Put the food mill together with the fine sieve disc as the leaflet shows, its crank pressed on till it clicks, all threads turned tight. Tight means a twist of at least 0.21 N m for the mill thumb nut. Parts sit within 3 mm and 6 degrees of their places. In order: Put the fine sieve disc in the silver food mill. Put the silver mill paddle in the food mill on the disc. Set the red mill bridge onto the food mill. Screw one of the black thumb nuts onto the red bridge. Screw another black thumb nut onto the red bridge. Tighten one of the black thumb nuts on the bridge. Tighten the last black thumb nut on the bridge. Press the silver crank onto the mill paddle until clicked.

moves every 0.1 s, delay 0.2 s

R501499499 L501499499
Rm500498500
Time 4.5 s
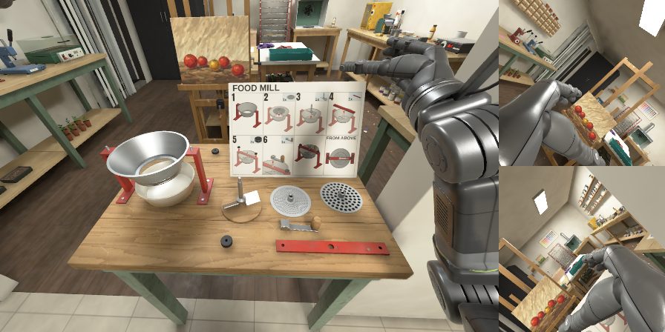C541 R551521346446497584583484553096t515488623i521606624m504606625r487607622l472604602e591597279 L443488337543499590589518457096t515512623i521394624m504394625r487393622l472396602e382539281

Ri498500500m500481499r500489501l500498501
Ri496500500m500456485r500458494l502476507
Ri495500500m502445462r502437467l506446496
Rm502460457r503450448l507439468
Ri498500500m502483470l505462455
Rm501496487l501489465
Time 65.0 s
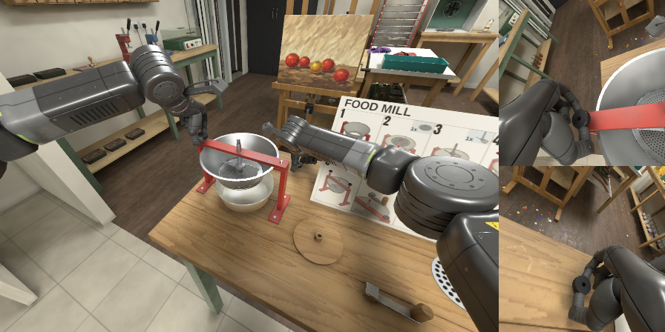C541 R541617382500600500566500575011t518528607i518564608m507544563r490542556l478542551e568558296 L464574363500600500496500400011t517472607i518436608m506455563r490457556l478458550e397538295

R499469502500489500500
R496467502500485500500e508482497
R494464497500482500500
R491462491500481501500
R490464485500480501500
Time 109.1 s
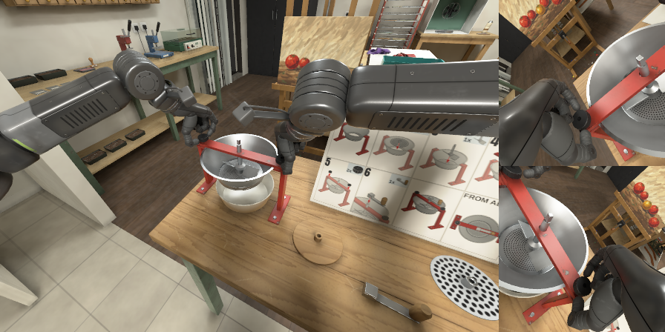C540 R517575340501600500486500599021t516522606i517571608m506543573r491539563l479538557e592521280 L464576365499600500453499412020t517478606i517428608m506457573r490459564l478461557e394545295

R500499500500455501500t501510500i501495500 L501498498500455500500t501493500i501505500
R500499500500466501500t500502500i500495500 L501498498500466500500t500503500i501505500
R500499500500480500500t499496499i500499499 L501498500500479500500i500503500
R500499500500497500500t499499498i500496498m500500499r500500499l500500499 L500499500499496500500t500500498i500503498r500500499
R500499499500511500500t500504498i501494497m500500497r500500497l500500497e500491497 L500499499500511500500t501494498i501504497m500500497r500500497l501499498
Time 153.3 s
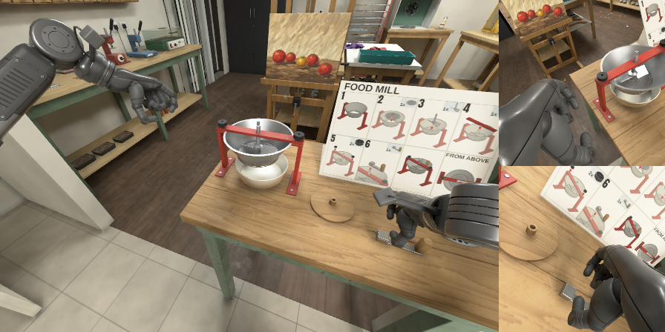C541 R578603312500600500536500593020t516522606i517572608m507544574r490540566l479539559e631540241 L443559365537591482453501412025t517481606i517426607m506457574r490460566l478460559e386549288

hold
hold
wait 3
R499499500
hold
hold
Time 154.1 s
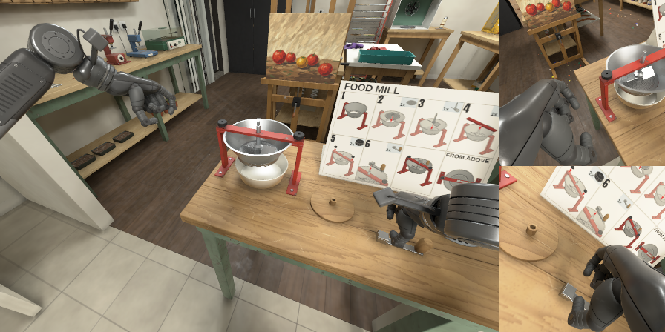C541 R578603312500600500536500593020t516522606i517572608m507544574r490540566l479539559e631540241 L442560365538591482458500409025t517481606i517426607m506457574r490460566l478460559e385550287

hold
R502507498500502500500
R503515498499505500500
R502521498 L500499499
R501522499500502500500t501502500i500497500e498505508
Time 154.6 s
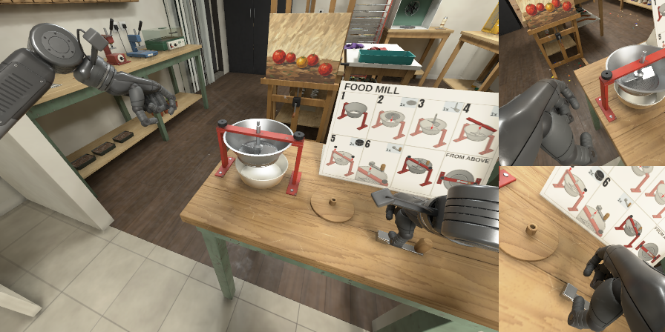C541 R578605312500600500538500592020t516522606i517572608m507544574r490540566l479539559e631540242 L442560365538591482458500409025t517481606i517426607m506457574r490460566l478460559e385550287

R501520499t501505500i500495500e499504506
R501515499i500495500
R500508499i500495500
Ri501495500
R500499499t500501500i501495500
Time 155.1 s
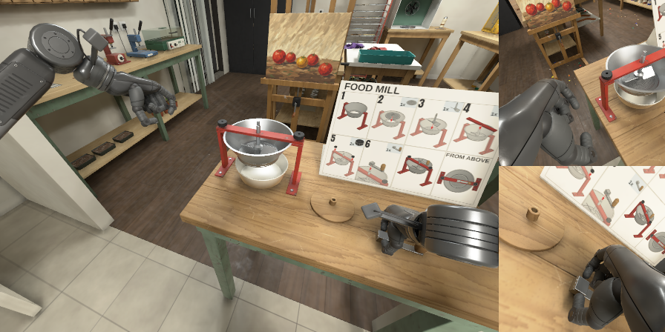C541 R579615312500600499541501591014t517527606i517567608m507544574r490540566l479539559e630543245 L442560365538591482458500409025t517481606i517426607m506457574r490460566l478460559e385550287

Rt500502500i500495500
Rt500501500i500499500
Rt500508497i501493496m500500499r500500499l500500499
Rt501516493i503485491m500500497r500500497l500500497
Rt502522489i504480487
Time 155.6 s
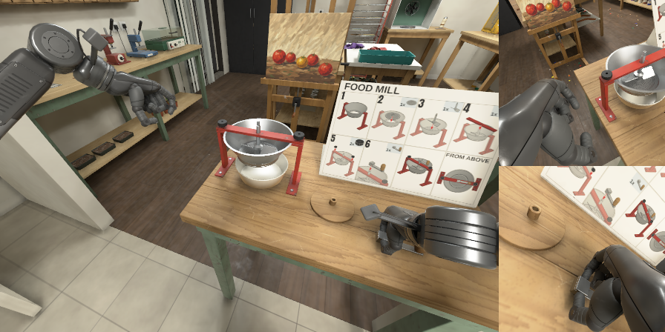C541 R579615312500600499541500591010t517528607i518562608m507544574r490540566l479539559e630543245 L442560365538591482458500409025t517481606i517426607m506457574r490460566l478460559e385550287

Rm500500497r500500497
Rt503523488i505477486m500500497r500500497l501501498
Rm500500497l501501498
R500493499i504477485m500500497r500500497l501501498
R499482500t503523487m500500497l500500498
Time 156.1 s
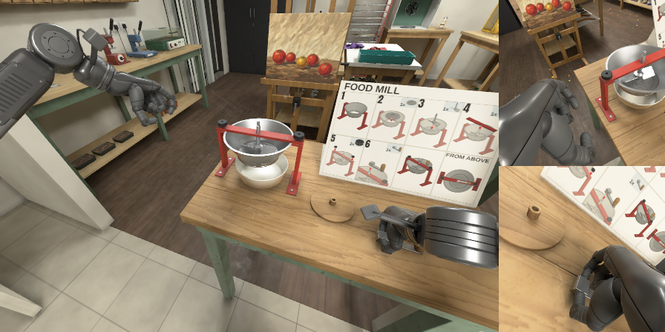C541 R579615312500600500541500591008t517530607i518562609m507544569r490540561l479540555e630543245 L442560365538591482458500409025t517481606i517426607m506457574r490460566l478460559e385550287

R495470504m500500497r500501497l500500498
R488461509
R481459515m500501497l500501498e488476517
R474459520500499500500e480470525
R470461524t501523486r500501499
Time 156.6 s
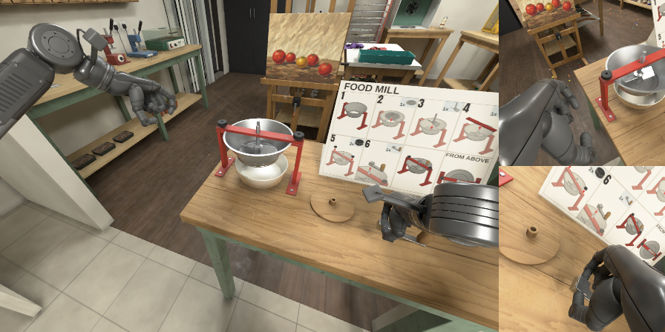C541 R575603315500600500541500591008t519530607i518562609m507544565r490541558l479540553e629539246 L442560365538591482458500409025t517481606i517426607m506457574r490460566l478460559e385550287

R467463526500499500500
R466466527500499500500
R464468528500498500500r499501499l500501499
R464470528
R464471529e464483528
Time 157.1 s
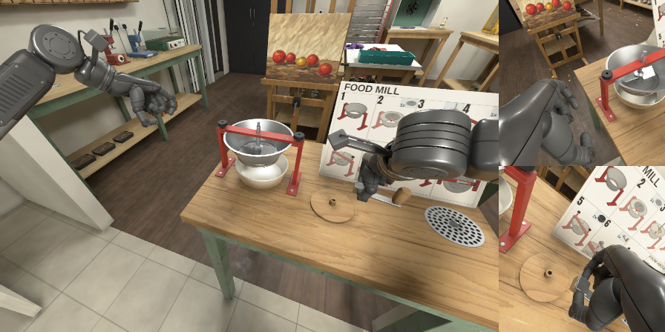C541 R559585328500600499539501592009t519530607i518562609m507545563r490542557l478541551e617526260 L442560365538591482458500409025t517481606i517426607m506457574r490460566l478460559e385550287

R464473530501499500500e462484526
R463474530e460485524
R462475530501499500500
R462476531501499500500
R462478531500499500500
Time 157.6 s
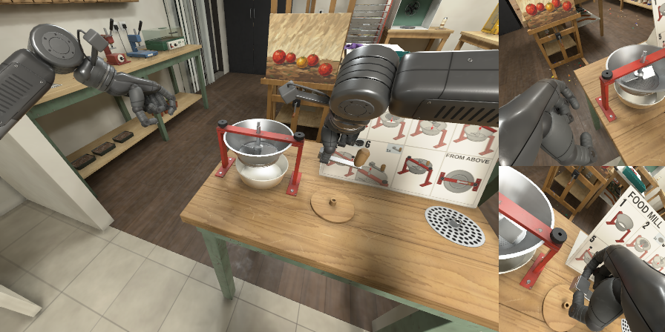C541 R540572343500600499538501593009t519530607i518562609m507545563r490542556l478542550e599518273 L442560365538591482458500409025t517481606i517426607m506457574r490460566l478460559e385550287

R462480531500499500500
R461481532501498500500e450501519
R461483532e447503516
R462486531
R465492528501499501500
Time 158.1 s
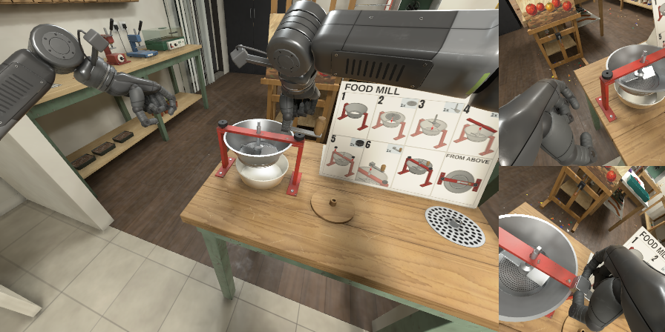C541 R520562360500600499535501594009t519530607i518562609m507545563r490542556l478542550e575517284 L442560365538591482458500409025t517481606i517426607m506457574r490460566l478460559e385550287

R473499523e457521514
R482507516e472526512
R492509508
R498505503
R501499500
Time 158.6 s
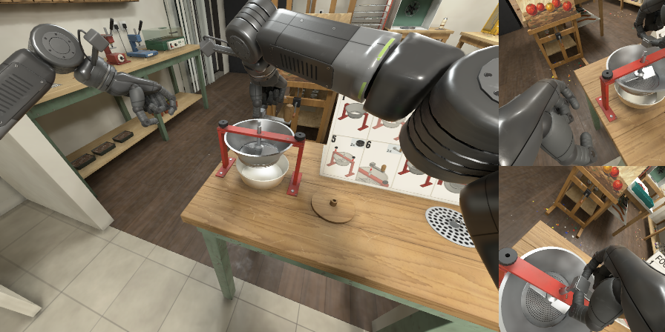C541 R505561371500600499534501594009t519530607i518562609m507545563r490542556l478542550e553524291 L443560365538591482458500409025t517481606i517426607m506457574r490460566l478460559e385550287

hold
hold
hold
hold
hold
R502499498
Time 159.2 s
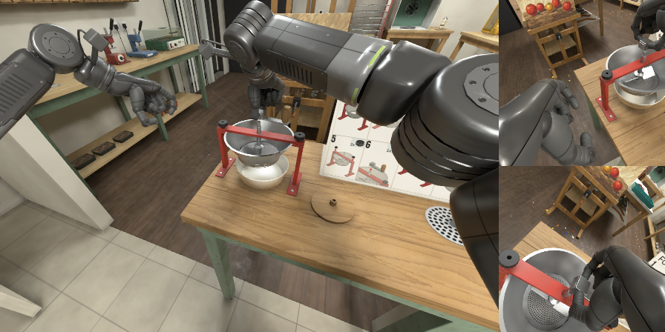C541 R504562372500600500534500594009t519530607i518562609m507545563r490542556l478542550e551526291 L443560365538591482458500409025t517481606i517426607m506457574r490460566l478460559e385550287

hold
Rt500522486i505477483r500501500
R501498498
hold
hold
R502500497498500498500
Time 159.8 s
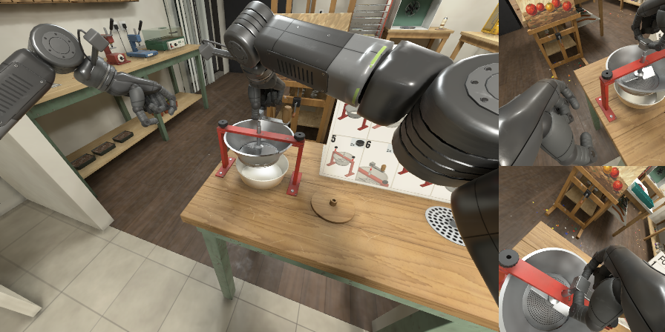C541 R505562372500600500534500594009t518530607i518562609m507545563r490543556l478542550e551526291 L443560365538591482458500409025t517481606i517426607m506457574r490460566l478460559e385550287

R502502496497499497500e492507503
R501503496497499498500e493509504
R501504498e498509503
R501504498
R501504498
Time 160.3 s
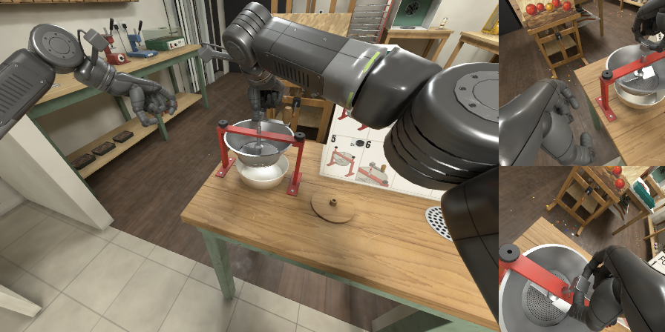C541 R505563371502600496533503594008t518530607i518562609m507545563r490543556l478542550e550528292 L443560365538591482458500409025t517481606i517426607m506457574r490460566l478460559e385550287

R501503498
R501504499
R501504499
R501504498
R501504498
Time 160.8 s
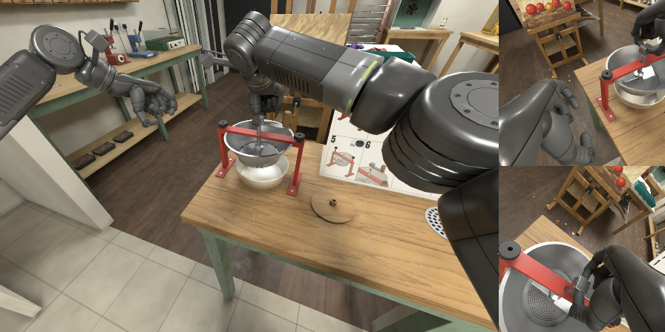C541 R505566371502600496533503594008t518530607i518562609m507545563r490543556l478542550e551530293 L443561365538591482458500409025t517481606i517426607m506457574r490460566l478460559e385550287

R501504498
hold
hold
hold
R501501498t500525484i505475481
R501503498t501529479i507471476
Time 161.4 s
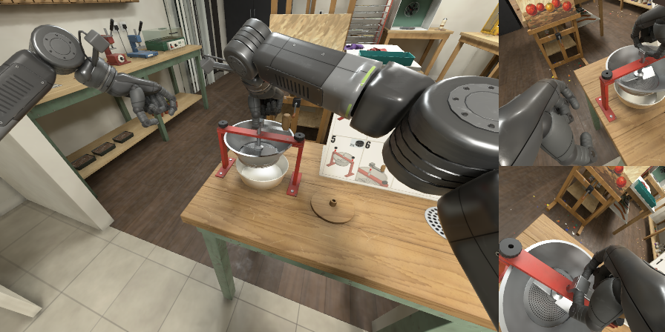C541 R505568371502600497533502594009t518530607i518562609m507545563r490543556l478542550e552531293 L443561365538591482458500409025t517481606i517426607m506457574r490460566l478460559e385550287

R501505498t502530479
R501507498
R502508499t502529480i507470476
hold
R502508500
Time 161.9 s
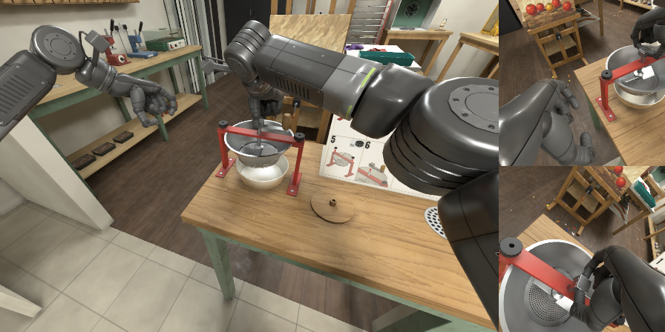C541 R505568372502600497533502594008t518532606i518564608m507545563r490543556l478542550e552531294 L443561365538591482458500409025t517481606i517426607m506457574r490460566l478460559e385550287

R502509500 L501499500
hold
Rt502527482
Rt504528482i507469479
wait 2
R501510499
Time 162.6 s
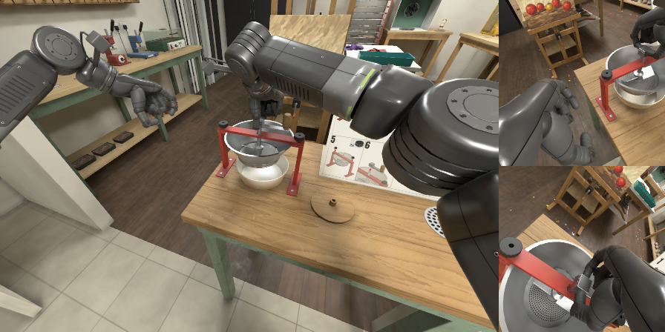C540 R505569372502600497533502594008t518532605i518565607m507545563r490543556l478542550e552531294 L443561365538591482458500409025t517481606i517426607m506457574r490460566l478460559e386550288

R501511499
R501513498
R501514499
R502514499
R502514499
R502515499
hold
